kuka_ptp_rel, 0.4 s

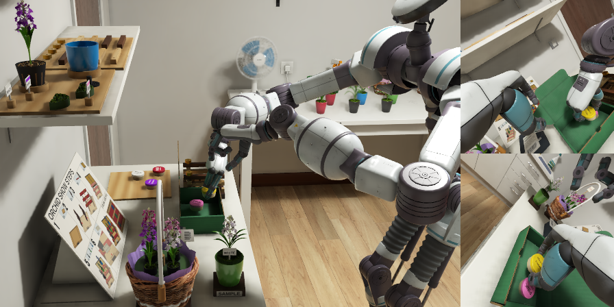R joints 67 45 -56 101 64 -57 -29, 740 -144 95, 27 -12 -96, 36 93 -1, 26, tips 21 25 153, 22 89 155, 9 55 79. L joints 85 43 -72 117 30 -53 52, 738 -1 266, 37 -21 -90, -78 45 -43, 23, tips 22 -28 154, 22 -88 154, 9 -54 93. Torso joints 511. Base. Camera 1151 1483 936, -26 -88 -39, -96 28 1

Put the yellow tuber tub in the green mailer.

R: PTP_REL {A1 -0.01, A2 -0.61, A3 -0.19, A4 -0.44, A5 -0.15, A6 0.11, A7 -0.22}
R: GRIP(10.5)
L: PTP_REL {A1 -0.01, A2 0.02, A3 0.00, A4 -0.08, A5 0.05, A6 0.10, A7 -0.04}
L: GRIP(23.1)
